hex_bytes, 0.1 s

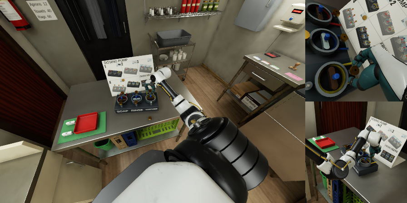R -20 576 596, 0 100 -1, -79 1 62, 34, tips 15 23 124, 24 71 126, 7 72 125, -10 42 60, -22 40 54. Base. Head -40 50. Camera 682, 0 77 64, 100 0 0

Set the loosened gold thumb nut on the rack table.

8008008007EE7FAA5BA8B8008008008008008008017FD7F48007FF813800800800800800800800800
